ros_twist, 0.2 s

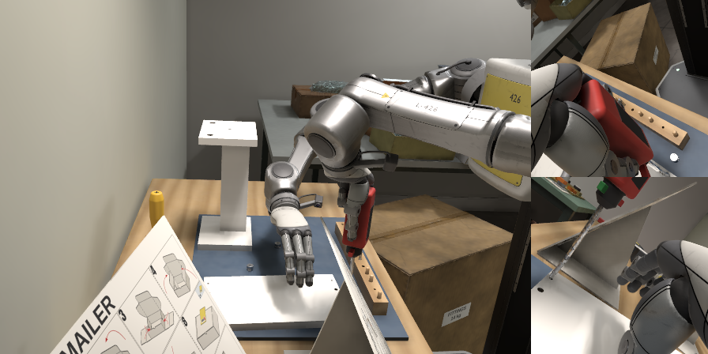R 612 192 66, 1 47 -88, -1 88 47, 99, tips 9 -7 132, 25 109 135, 7 108 136, -11 109 131. L 526 248 203, -7 4 -100, 50 86 0, 35, tips 14 -24 133, 25 -76 135, 8 -76 135, -11 -47 60. Base. Camera 805 1023 590, -13 -93 -35, -99 12 6

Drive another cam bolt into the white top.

right_twist: {linear: {x: 0.000, y: 0.000, z: 0.000}, angular: {x: 0.00, y: 0.00, z: 0.00}}
right_gripper: {position: 0.104}
right_thumb: {thumb_x: 0.000, thumb_y: 0.000, thumb_z: 0.000}
right_index: {index_x: 0.000, index_y: 0.000, index_z: 0.000}
right_middle: {middle_x: 0.000, middle_y: 0.000, middle_z: 0.000}
right_ring: {ring_x: 0.000, ring_y: 0.000, ring_z: 0.000}
left_twist: {linear: {x: 0.000, y: 0.000, z: 0.000}, angular: {x: 0.00, y: 0.00, z: 0.00}}
left_gripper: {position: 0.021}
left_thumb: {thumb_x: 0.000, thumb_y: 0.000, thumb_z: 0.000}
left_index: {index_x: 0.000, index_y: 0.000, index_z: 0.000}
left_middle: {middle_x: 0.000, middle_y: 0.000, middle_z: 0.000}
left_ring: {ring_x: 0.000, ring_y: 0.000, ring_z: 0.000}
cmd_vel: {linear: {x: 0.000, y: 0.000}, angular: {z: 0.00}}
